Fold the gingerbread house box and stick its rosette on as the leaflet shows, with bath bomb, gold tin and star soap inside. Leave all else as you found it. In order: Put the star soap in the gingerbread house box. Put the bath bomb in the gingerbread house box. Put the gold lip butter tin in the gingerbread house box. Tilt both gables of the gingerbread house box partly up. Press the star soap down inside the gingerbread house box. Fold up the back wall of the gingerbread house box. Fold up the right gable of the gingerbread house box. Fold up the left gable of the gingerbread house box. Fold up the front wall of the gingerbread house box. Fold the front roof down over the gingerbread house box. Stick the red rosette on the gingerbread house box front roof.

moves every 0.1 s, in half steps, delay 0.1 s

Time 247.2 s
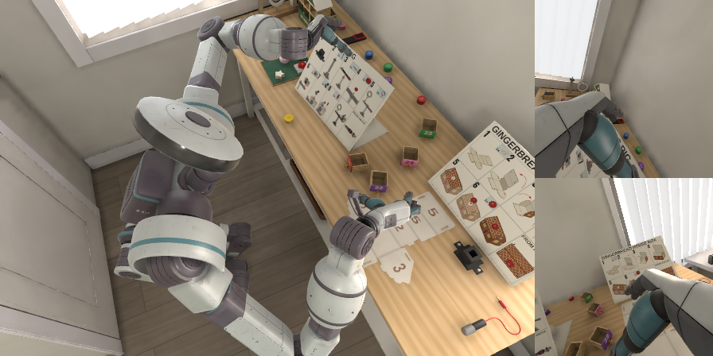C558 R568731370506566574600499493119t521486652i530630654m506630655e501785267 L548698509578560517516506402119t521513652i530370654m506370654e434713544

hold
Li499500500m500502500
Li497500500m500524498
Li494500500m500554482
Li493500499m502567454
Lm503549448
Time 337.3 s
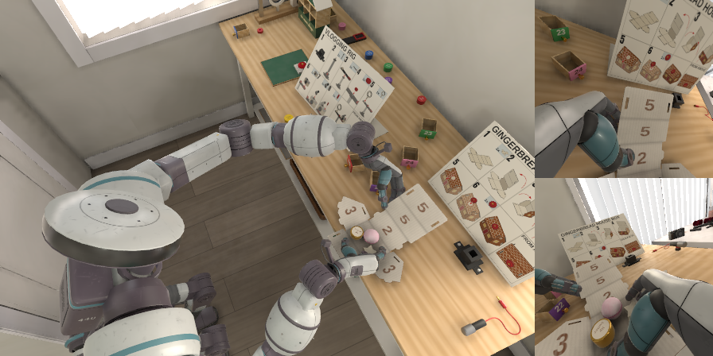C558 R558783352524565572595499470065t521500653i521616654m509554593e458818251 L581771387499557418424446463041t522470653i530404655m506414655e451750449

L480514473503502493500t500496500
L479512475502502492500t500496500
L479510478504502488500t500496500
L478502481508502483500t500496500
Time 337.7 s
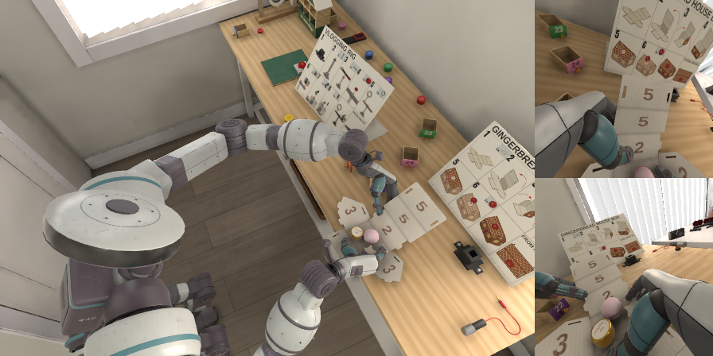C558 R558783352524565572595499470065t521500653i521616654m509554593e458818252 L576773381501559419422450463036t521466653i530404655m506414654e447753451

L476498485512502478500t500496500
L475496488511500473500t500496500
L475496488514500470500t500496500
L476498489514500467500t500496500e455512520
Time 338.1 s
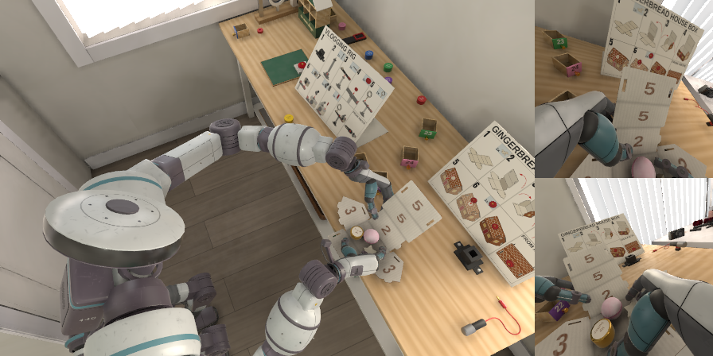C558 R558783352524565572595499470065t521500653i521616654m509554593e458818252 L572773378508563423416463460032t522461653i530404655m506414654e440755454

Rm499500500 L478496488514502467500t500496500
L479498490514502467500t500496500
L485502491511500473500t500496500
Rm501500500 L490504495507500481500t499496500
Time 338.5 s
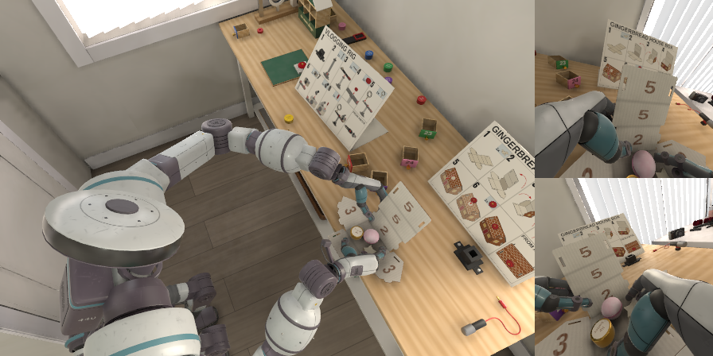C558 R558783353523565572595499470065t521500653i521616654m508554593e458818252 L567772376526568431410492458027t522456654i530404655m506414654e431759458

L495506496503500491500t499496500
Rm501500501 L500506500t500496500
Lt500496500
Lt501496498i500504500m500502500
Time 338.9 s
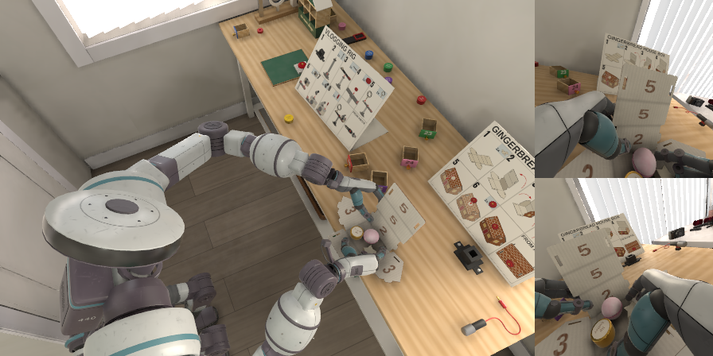C558 R558783353523565573595499470065t521500653i521616654m508554593e458818252 L566772376532568434409502458022t521451654i530404655m506414654e427762458

Lt501489495i500510499m500504499
Lt502481491i500515497m500507498
L502502499t502482492i500514497m500507498
Lt502487494i500510497m500506498
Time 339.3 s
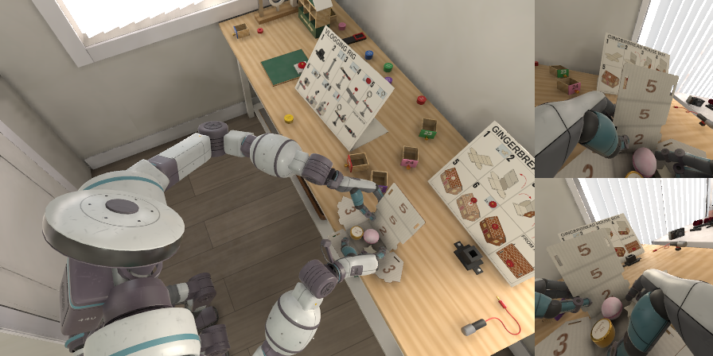C558 R558783353524565572595499470065t521500653i521616654m508554593e458818252 L566772376532568434409501458010t522443650i530410654m506416654e427762458

Rm501500500 Lt500496499i500506499m500503499
Lt500499501i500503500m500502500
Lt500498500i500504500
Lt500497499i500505499m500503499
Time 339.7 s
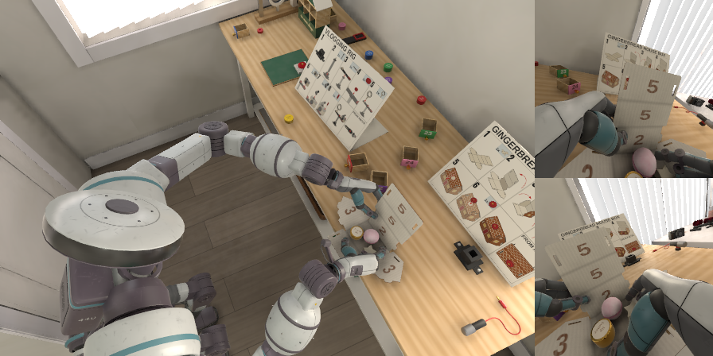C558 R558783353524565572595499470065t521500653i521616654m508554593e458818252 L566772375532568434409501458000t523435647i530416653m506420653e427762458

Lt500495498i500507499m500504499
Lt501493497i500508498
Lt501492496i500508498m500505499
L499504498503500493500t501491495i500509497m500505498
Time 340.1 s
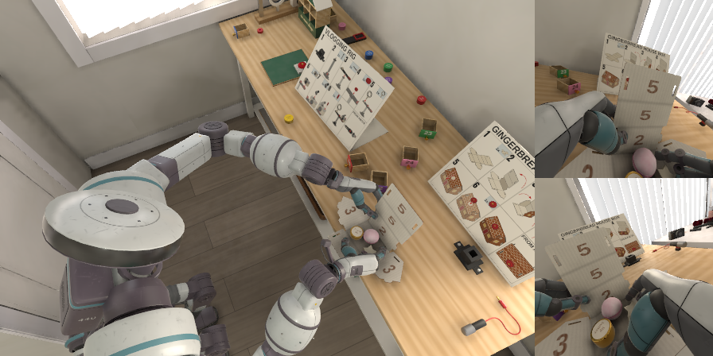C558 R558783353524565572595499470065t521500653i521616654m509554593e458818252 L566772376532568434409502458000t523435648i530416654m506421653e427762458

L495504496506500487500t501489495i500510497m501506498
L490504495509500480500
L490506495511500476500
L488506493511502473500m500506498
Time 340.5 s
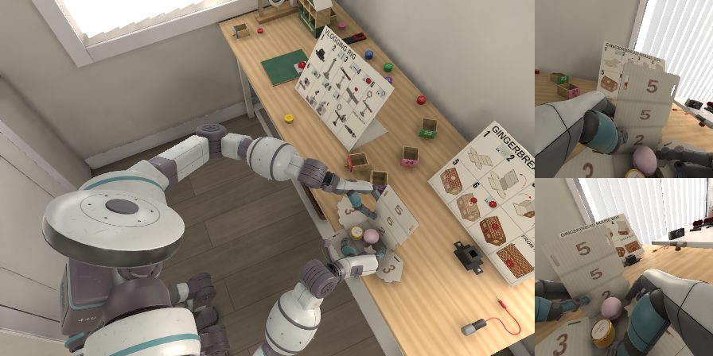C558 R558783352524565572595499470065t521500653i521616654m509554593e458818252 L565773375539567437410513458000t524434648i530416653m506421653e425765457

L488506493511502473500i500511497e467530493
L490506495509500477500e473528491
L493506497506500484500
Rm500500501 L499504498503500491500
